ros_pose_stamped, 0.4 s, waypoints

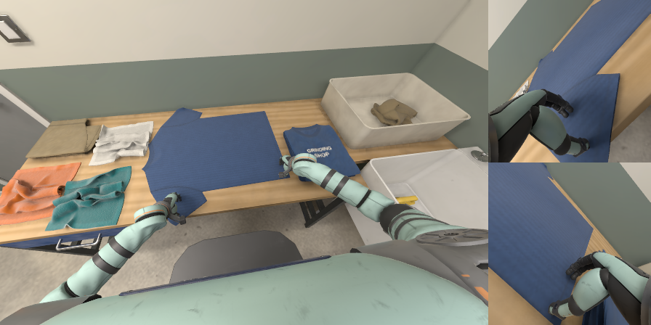R 453 -260 823, 0 0 -100, 100 0 0, 52, tips 13 7 105, 18 71 105, 4 71 105. L 339 224 822, 0 0 -100, -100 1 0, 49, tips 13 -9 104, 18 -71 105, 4 -70 105. Base. Head -9 54. Camera 76 -11 1485, 55 -9 -83, -15 -99 0
right_pose: {position: {x: 0.4531, y: -0.2602, z: 0.8233}, orientation: {x: -0.706, y: -0.708, z: -0.001, w: 0.002}}
right_gripper: {position: 0.0515}
right_thumb: {thumb_x: 0.0130, thumb_y: 0.0068, thumb_z: 0.1049}
right_index: {index_x: 0.0176, index_y: 0.0707, index_z: 0.1054}
right_middle: {middle_x: 0.0036, middle_y: 0.0711, middle_z: 0.1054}
left_pose: {position: {x: 0.3387, y: 0.2235, z: 0.8221}, orientation: {x: 0.705, y: -0.709, z: -0.001, w: 0.001}}
left_gripper: {position: 0.0489}
left_thumb: {thumb_x: 0.0129, thumb_y: -0.0088, thumb_z: 0.1040}
left_index: {index_x: 0.0178, index_y: -0.0706, index_z: 0.1054}
left_middle: {middle_x: 0.0037, middle_y: -0.0701, middle_z: 0.1049}
base: {forward: 0.0000, left: 0.0000, turn_left: 0.000}
head: {pan: -0.150, tilt: 0.951}

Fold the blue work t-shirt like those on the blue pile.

right_pose: {position: {x: 0.4571, y: -0.2608, z: 0.8173}, orientation: {x: -0.709, y: -0.705, z: -0.002, w: 0.001}}
right_gripper: {position: 0.0499}
right_thumb: {thumb_x: 0.0130, thumb_y: 0.0078, thumb_z: 0.1038}
right_index: {index_x: 0.0176, index_y: 0.0706, index_z: 0.1053}
right_middle: {middle_x: 0.0036, middle_y: 0.0701, middle_z: 0.1054}
left_pose: {position: {x: 0.3407, y: 0.2232, z: 0.8181}, orientation: {x: 0.705, y: -0.709, z: -0.002, w: -0.003}}
left_gripper: {position: 0.0501}
left_thumb: {thumb_x: 0.0130, thumb_y: -0.0079, thumb_z: 0.1040}
left_index: {index_x: 0.0178, index_y: -0.0710, index_z: 0.1054}
left_middle: {middle_x: 0.0037, middle_y: -0.0700, middle_z: 0.1051}
base: {forward: 0.0002, left: -0.0008, turn_left: 0.000}
head: {pan: -0.151, tilt: 0.950}
